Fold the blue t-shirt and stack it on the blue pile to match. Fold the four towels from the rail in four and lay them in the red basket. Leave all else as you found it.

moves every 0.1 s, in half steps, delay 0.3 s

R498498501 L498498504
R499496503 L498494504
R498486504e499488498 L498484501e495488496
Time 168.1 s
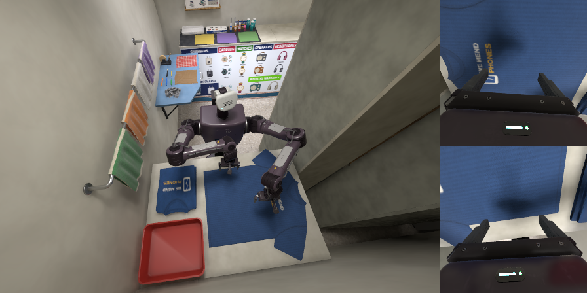C559 R510761362500600500400500494110e439681349 L563754306500600500400500494110e598678371

R497472502e497472499 L498472501e494472494
R497460502e497462499 L497460502e495462496
R498450504e498458501 L498450504e494458497
R499448503e498456501 L498446504e494458497
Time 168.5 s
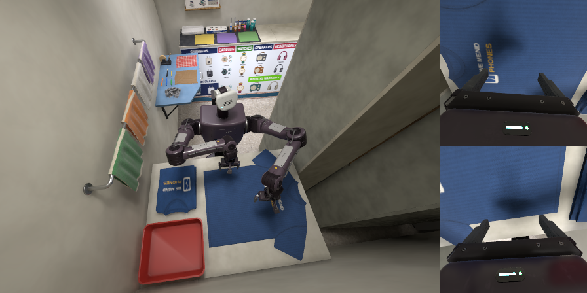C559 R510758362500600500400500494110e439680349 L563751306500600500400500494110e598676371

R498454501e500460500 L498454504e495460496
R498460501e499462498 L498460501e495462496
R498462501e500462500 L498460501e494462494
R497460502e500462500 L497458502e495462496
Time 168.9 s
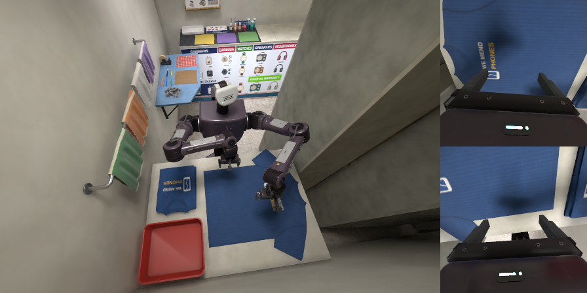C559 R510747362500600500400500494110e439671349 L563741306500600500400500494110e598667372

R498460504e499462498 L498460504e495462496
R498458504e499462498 L498458504e495462496
R498460504e500462500 L498458504e495462496
R499462503e500462500 L498460501e495464496
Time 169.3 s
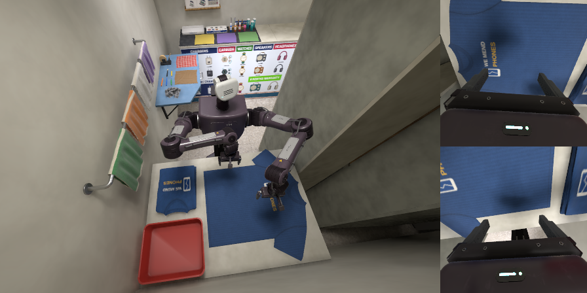C559 R510739362500600500400500494110e439662349 L563732306500600500400500494110e597658372

R498464501e499464498 L498464501e494464494
R497466502e499466498 L498466504e496464493
R497472502e500470496 L498472504e499468494
R498484504e501482497 L497484502e497482495
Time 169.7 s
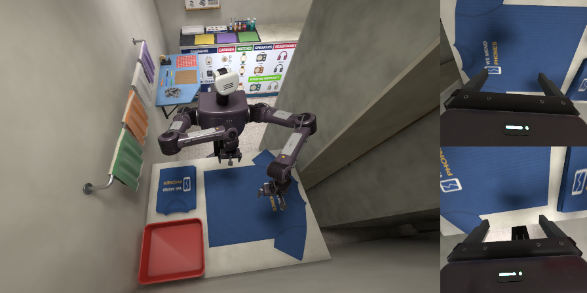C559 R510730362500600500400500494110e439653349 L563723306500600500400500494110e598649372

R499496503
hold
hold
L498496504
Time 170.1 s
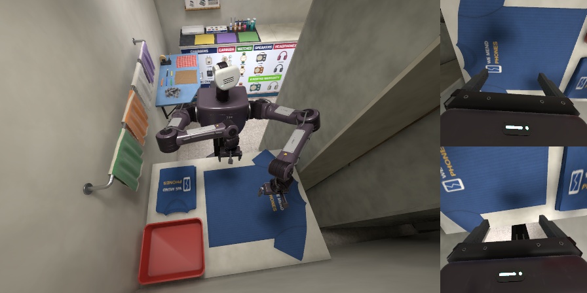C559 R510726362500600500400500494110e439646349 L563719306500600500400500494110e598642371

hold
hold
L495498498498500501500
R497498502 L488498491495502503500
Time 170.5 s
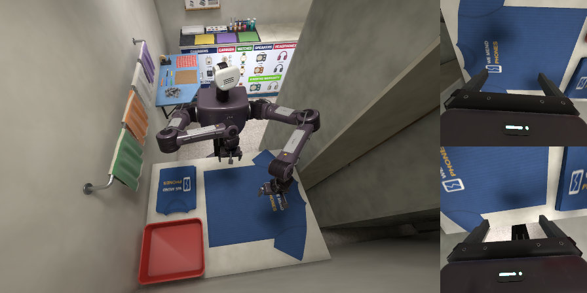C559 R510726362500600500400500494110e439646349 L563719306500600500400500494110e598643371

L482498485493504504500
L476498477489506504500e500518488
L468500472486508508500e502524487
L460504470485510511500e502526487
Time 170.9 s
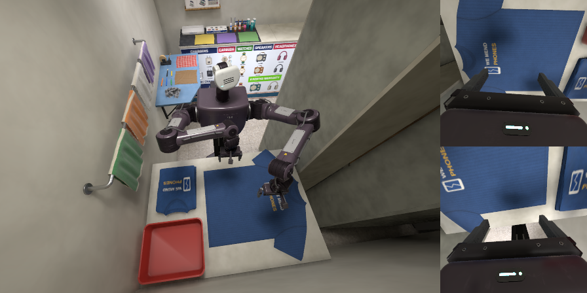C559 R510726362500600500400500494110e439646349 L561719305498600498400498495110e598643371

L453510469484514512500e503532485
L448516472485518513500e504538482
L445524476487522514500e504544482
L442528478486524515500e501546481
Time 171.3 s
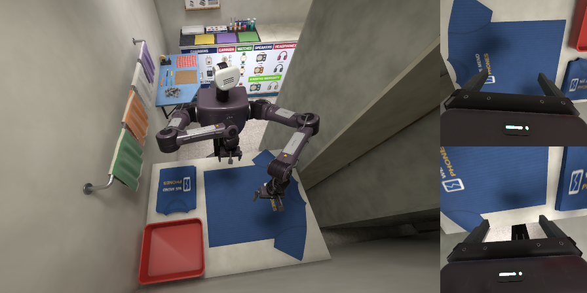C559 R510726362500600500400500494110e439646349 L554720298491599488400492503110e599647370

L438530480484524516500e502552483
L436528481483524519500e507560487
L438524480481522520500e505564488
L442522475479520519500e504568491
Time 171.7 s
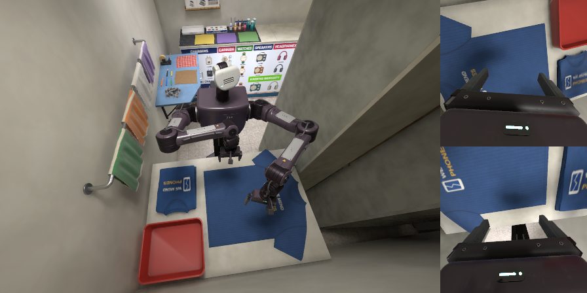C559 R510726362500600500400500494110e439646349 L542726292478595480404482521110e600656366

L446520473477516520500e507568496
L452516472475512521500e507570501
L462512469474510519500e505570504
L474512466473504517500e507574512
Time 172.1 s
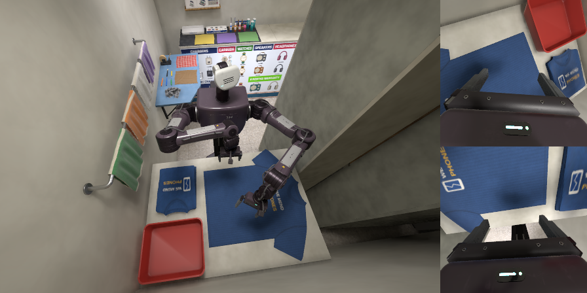C559 R510725362500600500400500494110e439646349 L529732286460587472412473540110e602670364

L487510464472498516500e508574518
L503510464471494514500e506578522
L521510460472490511500e508574530
L539512460473484509500e504572532
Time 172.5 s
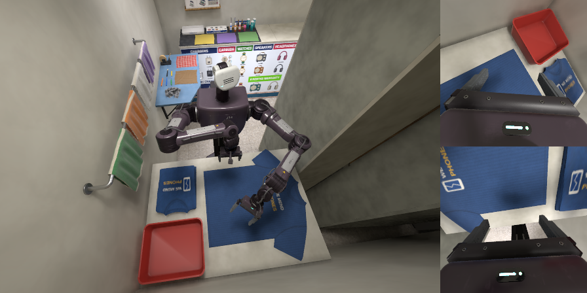C559 R510726362500600500400500494110e439646349 L522735278447574458419470550110e604685366

L547508457471478502500e502570536
L547500457469470497500e494570533
L543484458467464491500e482570529
L539472467473458488500e469568522
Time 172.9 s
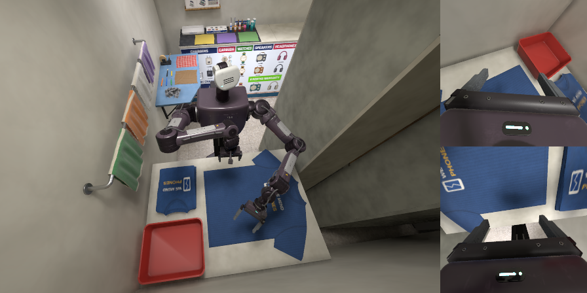C559 R510726362500600500400500494110e439646349 L528738269447559439416475548110e606701373

L543464478482452492500e463560516
L546458488489450497500e463548507
L545446495497448502500e460534495
L537430500499448510500e459516480
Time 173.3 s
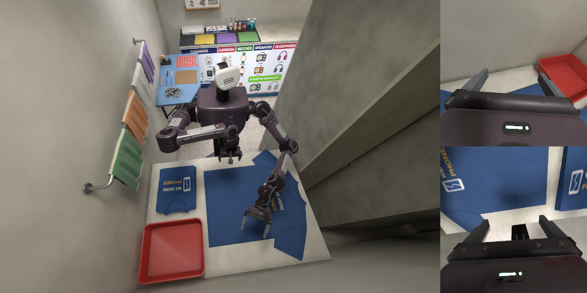C559 R510725362500600500400500494110e439646349 L538734260472547416404489526110e603716380

L524414502499450519500e460500465
L517406506499450523500
L520412512501450527500
L537442516506448531500
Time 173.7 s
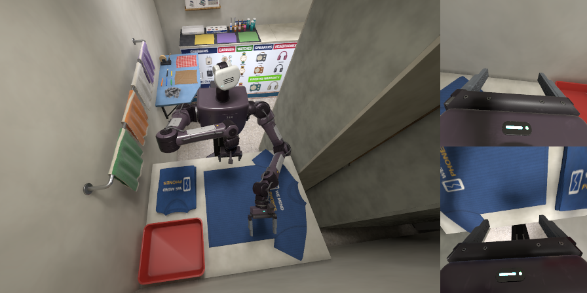C559 R510725362500600500400500494110e439646349 L549722259505545411402485487110e595724380

L572498521516440537500
L607570531530434541500
L620626542538436538500
L613650553540444535500
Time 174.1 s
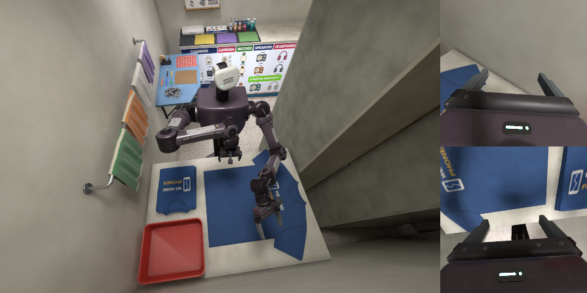C559 R510726362500600500400500494110e439646349 L557708261528552420420466450110e587723372

L595648566540450530500
L574634573537456525500
L554618575532462521500
L541602573529468518500
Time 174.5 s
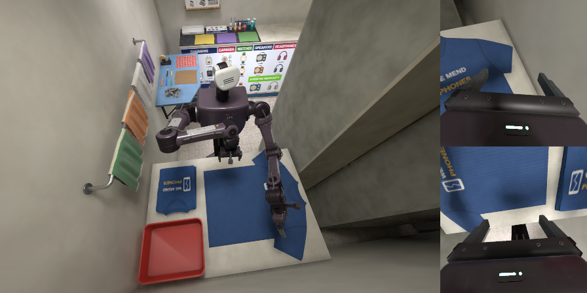C559 R510726362500600500400500494110e439646349 L583736271538581456463470412110e581729375

L530584566525472516500
L520566555520478514500
L514548545515484510500
L507530533510490506500
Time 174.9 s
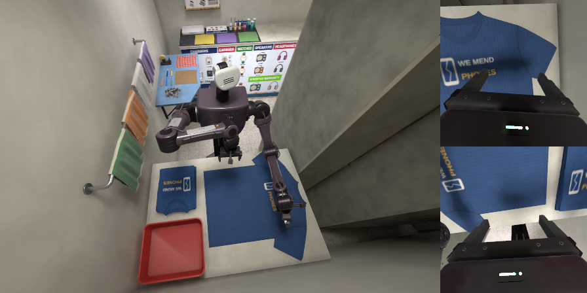C559 R510725362500600500400500494110e439646349 L595762287532594488493489401110e579735381

L503514517505494502500
L498502505
hold
L498498501500500500500
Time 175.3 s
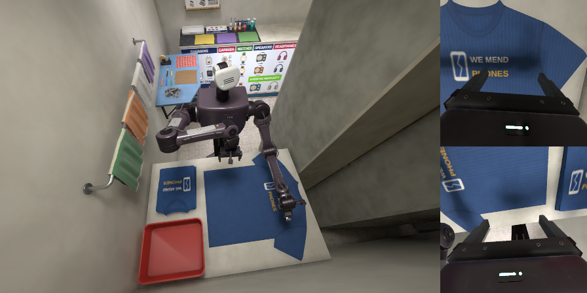C559 R510726362500600500400500494110e439646349 L598772295526597501505500400110e578737384

hold
B500502501
B501510503
B502523507
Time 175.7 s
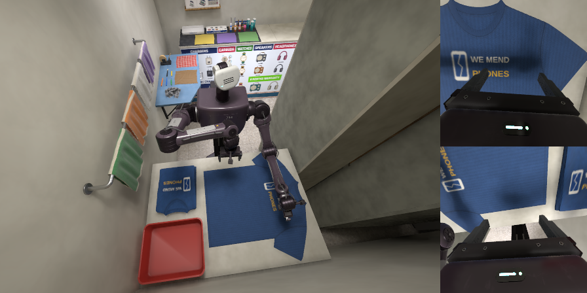C559 R510726362500600500400500494110e439646349 L598772295526597501505500400110e578737384

B502536511
B503544514
B503546514
B503541513
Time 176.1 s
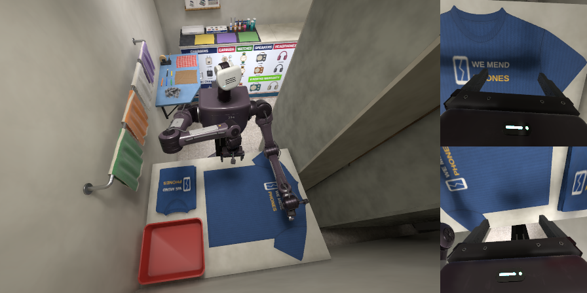C559 R516725362501600500400501493110e445646348 L605771297527596502507500400110e583737384

B502531510
L486492503 B501517505
hold
hold
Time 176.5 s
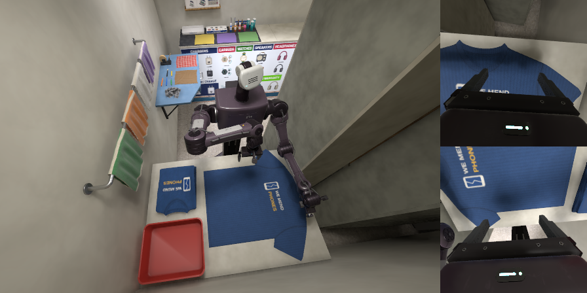C559 R542726363499600500401499489110e468646346 L634773301525597503511500401110e605737388

hold
hold
hold
hold
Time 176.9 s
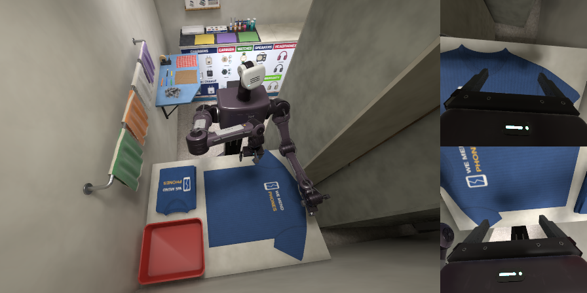C559 R542725363500600500401500488110e472646346 L634772302526597503511500401110e609737389

hold
hold
hold
hold
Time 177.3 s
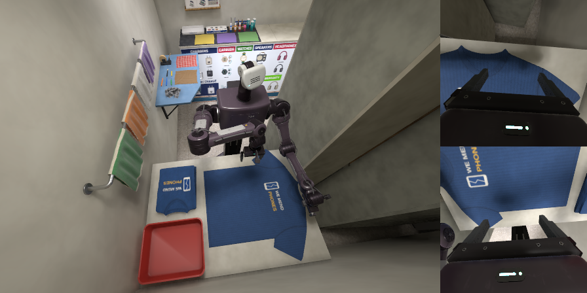C559 R544726363500600500401500488110e473646346 L635772302525597503511500401110e609737389

hold
R501500502500502500500
R502500499499506498500
R503500498498508497500
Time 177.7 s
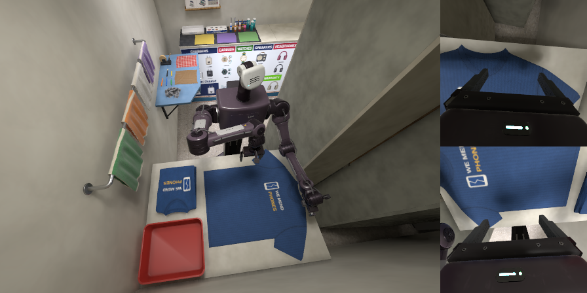C559 R543725363500600500401500488110e473646346 L635772302526597503511500401110e609737389

R504500495499512494500
R508500493499516494500
R511500491498520492500
R515502489497524490500
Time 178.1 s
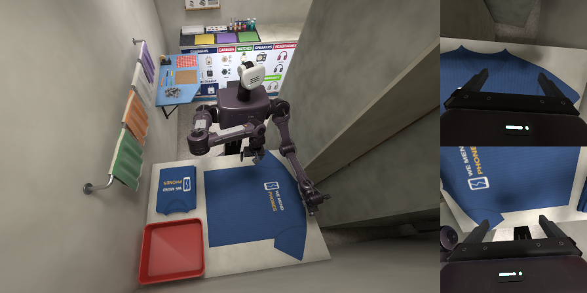C559 R544726362501600500400501493110e473647345 L635772302526597503511500401110e609737389

R517502486497528490500
R519500485499532489500
R520500482499536487500
R520500479500540484500
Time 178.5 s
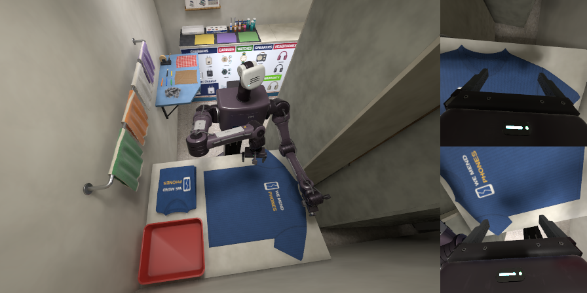C559 R548726359507600497401508510110e472648345 L635772302526597503511500401110e609737389

R521500477499544482500
R525500475501548481500e491526492
R525500472503550480500e490532490
R525498467503554477500
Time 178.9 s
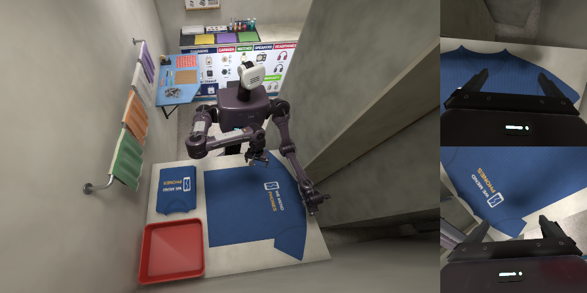C559 R553726355517598494409518538110e470651344 L635772302526597503511500401110e609737389

R524496466505558476500
R523498464507560475500
R521498460508562473500
R521496456510566469500
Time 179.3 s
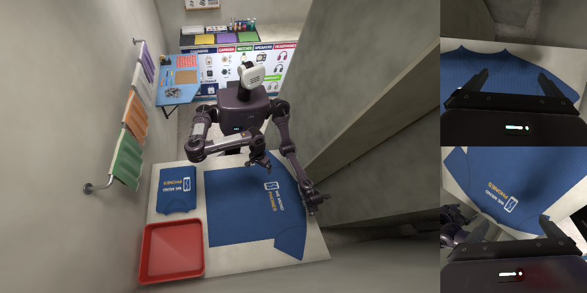C559 R559727347528595487436529571110e468657342 L635772302526597503511500401110e609737389

R519494452512568468500
R515494450514570467500
R510496448516572463500
R505496444517574461500
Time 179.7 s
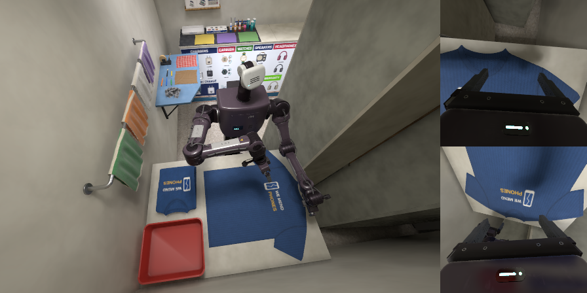C559 R564726337539589477484531594110e466662341 L635772302526597503511500401110e609737389

R502496442519576460500
R496498440520576459500
R492498440519576457500
R486498439519578452500
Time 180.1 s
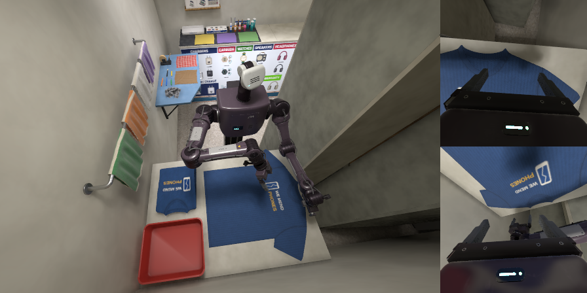C559 R567725325546581464545514588110e462669340 L635772302526597503511500401110e609737389

R479500438520578450500
R472504438520578450500
R467504438519578448500e486532503
R460506442516576447500e485528506
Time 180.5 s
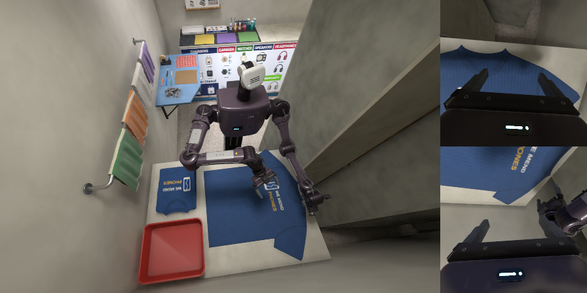C559 R565726311546572448586479547110e459677340 L635772302526597503511500401110e609737389

R454508443514576444500e482532508
R448510444511574443500e484532512
R444512449510572444500e485534511
R440512451508574441500e487534510
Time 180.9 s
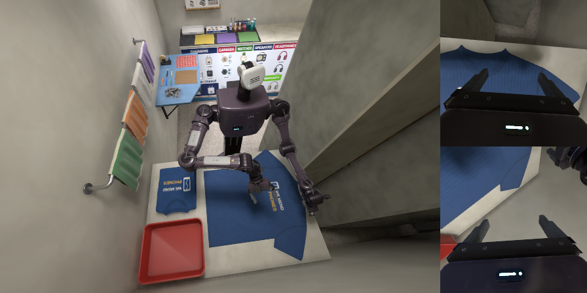C559 R558727298539564434584446496110e456685342 L635772302526597503511500401110e609737389

R436512456505572440500e485530511
R435510458502570439500e486530512
R434508461499570436500e489532513
R433506462494572432500e492532514
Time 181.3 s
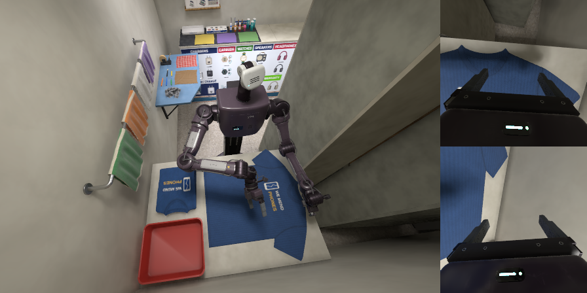C559 R545730285521555419529418451110e452692344 L635772302526597503511500401110e609737389

R433500462489576428500e498536513
R429494460487582420500e504542516
R431488459486586414500
R434488461488584417500
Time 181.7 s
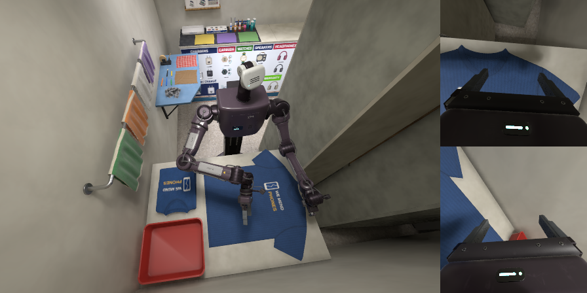C559 R530732275500548412458420457110e449700347 L635772302526597503511500401110e609737389

R438496468494574428500
R442508478501564440500
R440520488504560447500
R438532496507558452500
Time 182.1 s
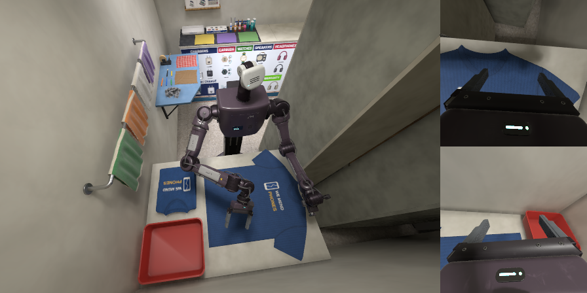C559 R515731266473549417407464509110e451712351 L635772302526597503511500401110e609737389

R437544503510556457500
R441552513513554463500
R445558520515552466500
R449562527516548468500
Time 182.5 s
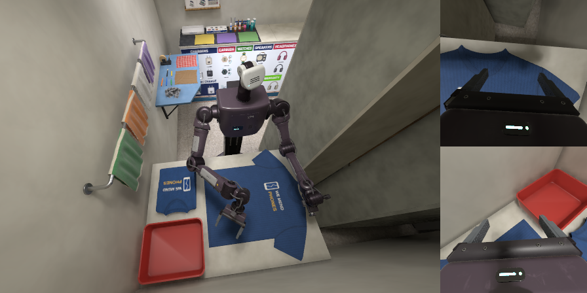C559 R502737263461566436414500552110e458722356 L635772302526597503511500401110e609737389

R454564533516546471500e512524521
R461562536516542475500
R466558538516538479500
R472554536515536482500
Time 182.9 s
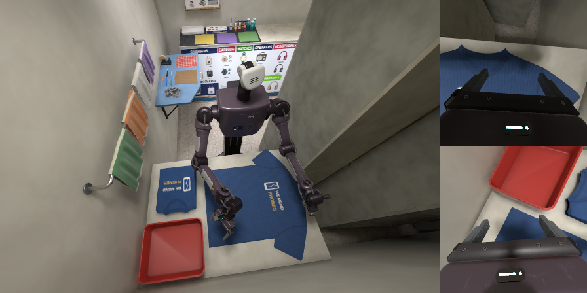C559 R490750267461583461443511581110e463729361 L635772302526597503511500401110e609737389

R477548536515532482500
R482542533513526486500
R485536531510520490500
R489526525508516491500
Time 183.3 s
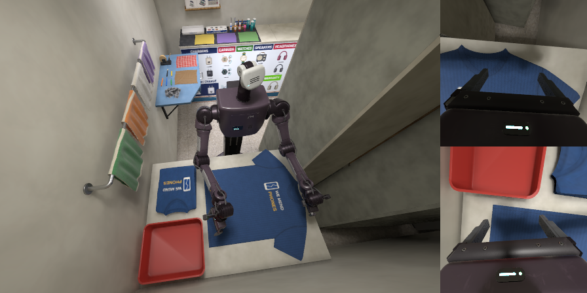C559 R483763275467593483471507595110e465734365 L635772302526597503511500401110e609737389

R494518517508512493500
R495510512505508497500
R498504508502504499500
hold
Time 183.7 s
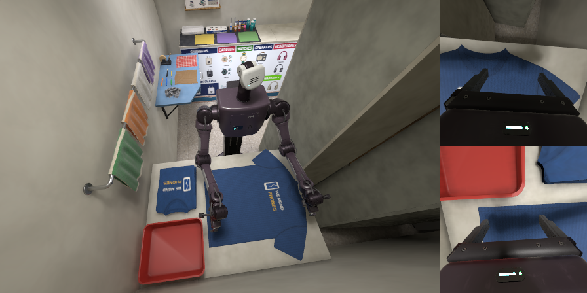C559 R480771281474596495486501599110e467737368 L635772302526597503511500401110e609737389

hold
hold
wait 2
R498498504
hold
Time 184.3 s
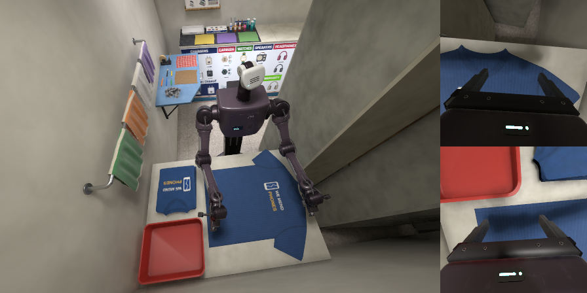C559 R480772282474597497488500599110e468737369 L635772302526597503511500401110e609737389

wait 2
R496522498500500500460 L502520496500500500460
R492544491500500500460 L506544490500500500460
R493552488500500500460 L506552485500500500460
R493550488 L507550484
